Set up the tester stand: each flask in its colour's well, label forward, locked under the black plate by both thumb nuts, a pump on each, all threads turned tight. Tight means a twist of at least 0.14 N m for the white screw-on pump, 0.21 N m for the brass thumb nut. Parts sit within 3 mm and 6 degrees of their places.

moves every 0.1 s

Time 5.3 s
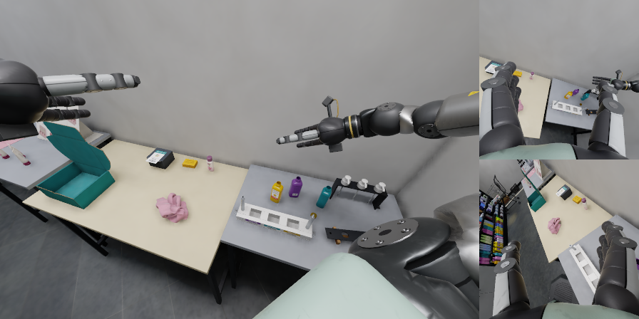C541 R542580367423550539561542567126t500425645i523574647m500574647r477574647e613497278 L439530328534533588592468476126t500576645i523426647m500426647r477426647e365544229

R508505504498506502500e510512498
R512509506497507502500e512514499
R515512507495508502500e513516498
R515515508494510502500e515520498
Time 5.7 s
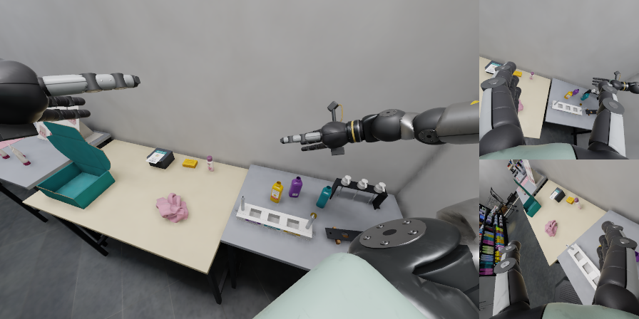C541 R547584371425550544566548557126t500425645i523574647m500574647r477574647e618503276 L439530328534533588592468476126t500576645i523426647m500426647r477426647e364544229

R515518508494511502500e516523498
R515522507492512503500e516526499
R515526507491513503500e516530501
R513530507490513503500e516532503
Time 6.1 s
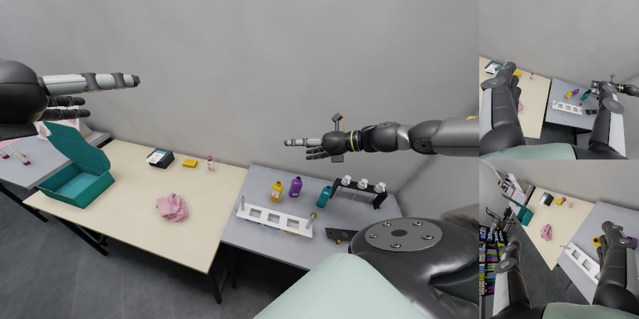C541 R554595375432552551572558538126t500425645i523574647m500574647r477574647e625515276 L439530328534533588592468476126t500576645i523426647m500426647r477426647e364544229

R509534505488512503500e515535506
R505536504487511502500e513537509
R501537503488510501500e510536511
R497539501487509500500e508537514
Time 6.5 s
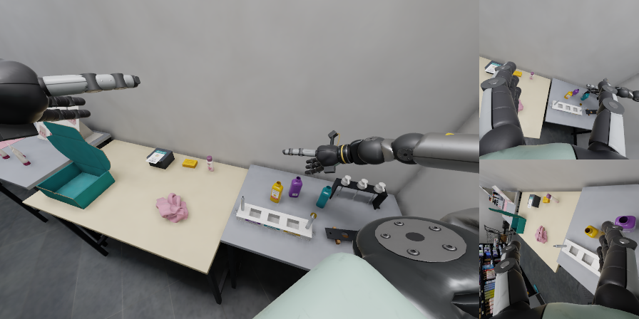C541 R556612377438560550574566514126t500425645i523574647m500574647r477574647e631530279 L439530329534533588592468476126t500576645i523426647m500426647r477426647e364544229

R492539499486508498500e505537518
R489537498487507497500e502534520
R487535497488505496500e497531525
R486533497488504494500e495530527
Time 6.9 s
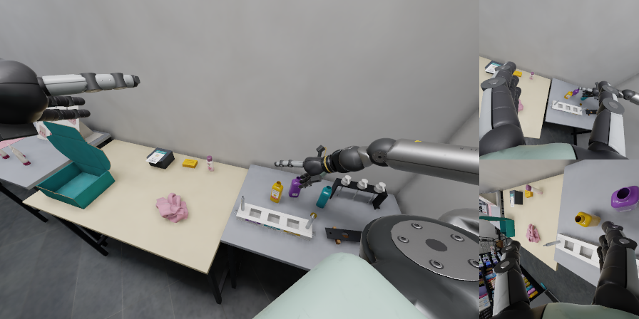C541 R552627377444570544577564496126t500425645i523574647m500574647r477574647e632545287 L439530328534533588592468476126t500576645i523426647m500426647r477426647e364544228

R486528497489503492500e493525529
R487524497490502491500e491521530
R489519499492501490500e488516530 Le500501501
R492515500494501488500e485513529
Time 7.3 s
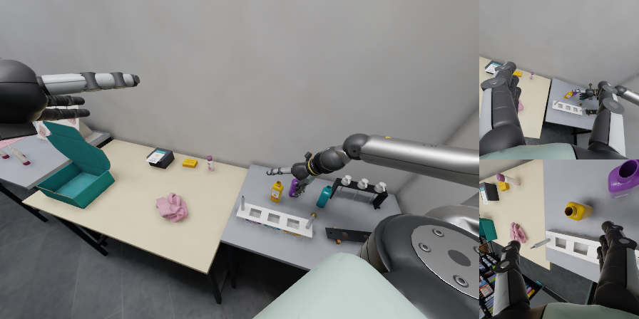C541 R546640376456584533585550484126t500425645i523574647m500574647r477574647e628555299 L439529328534533588592468476126t500576645i523426647m500426647r477426647e364544228

R495509502495501487500e484506530
R499506503496500487500e483502529
R502502505498500487500e483499526
R504497506500500487500e485498524
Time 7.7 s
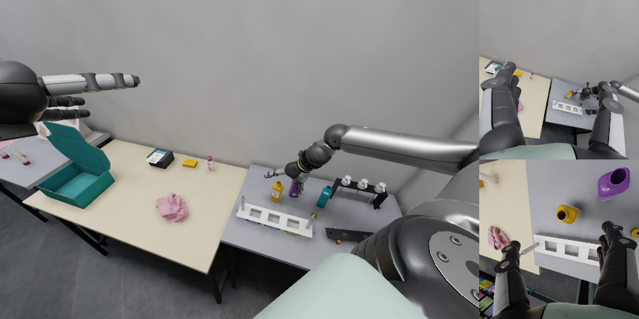C541 R547643378474592529593532482126t500425645i523574647m500574647r477574647e622556311 L439530328534533588592468476126t500576645i523426647m500426647r477426647e365544228

R506493507501500487500e485496522
R508491508501500487500e485494520
R509490509502501488500e487493518
R508489508502501490500
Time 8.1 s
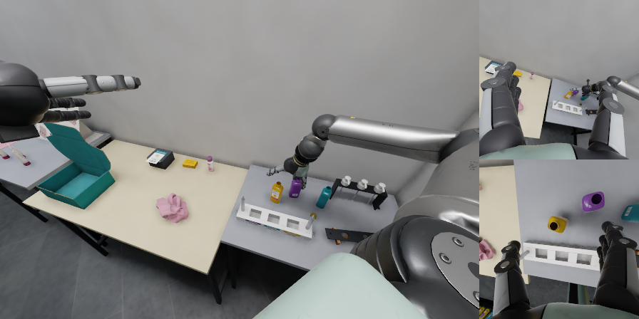C541 R551640383491595531597515482126t500425645i523574647m500574647r477574647e617555318 L440530328534533588592468476126t500576645i523426647m500426647r477426647e365545228

R508489507502500491500e489491513 Le501501500
R508490506502500492500e491490510 Le501501501
R506490505503501494500e492493508
R504493502502501496500e494495505
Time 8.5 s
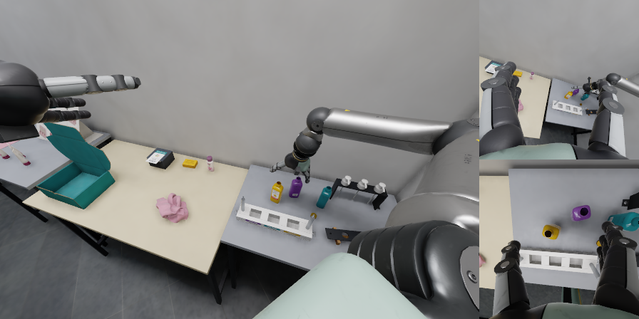C541 R555636386501594534598506481126t500425645i523574647m500574647r477574647e614552322 L440530328534533588592468476126t500576645i523426647m500426647r477426647e365544228

R502495500
R501497499500500499500
hold
hold
hold
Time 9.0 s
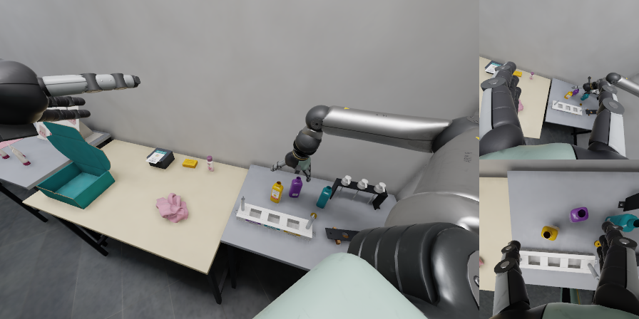C541 R555635386502594534598505481126t500425645i523574647m500574647r477574647e613551322 L440530328534533588592468476126t500576645i523426647m500426647r477426647e365544228

hold
R499498498
R499498497
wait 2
R500499499500502501500
